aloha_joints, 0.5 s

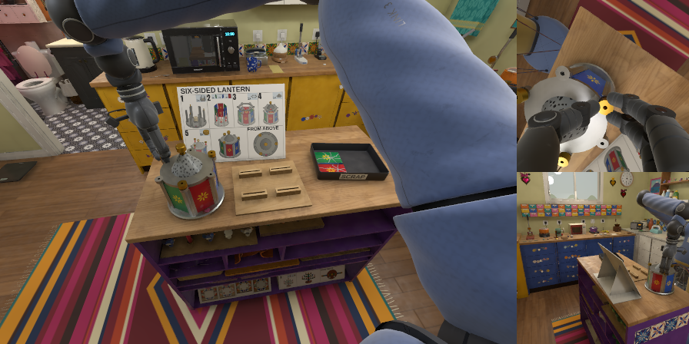R joints 118 0 -104 91 -82 31 151, 675 183 168, -7 -9 -99, 88 46 -10, 9, tips 0 -16 176, 15 15 177, -15 16 177. Torso joints 573. Camera 138 -17 554, 72 -13 -68, -18 -98 0
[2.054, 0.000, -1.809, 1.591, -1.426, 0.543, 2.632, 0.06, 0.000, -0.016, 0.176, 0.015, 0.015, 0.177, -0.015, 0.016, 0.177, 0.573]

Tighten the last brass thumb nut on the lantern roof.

[2.126, -0.018, -1.893, 1.601, -1.333, 0.613, 2.305, 0.10, 0.000, -0.019, 0.175, 0.015, 0.019, 0.177, -0.015, 0.021, 0.177, 0.573]
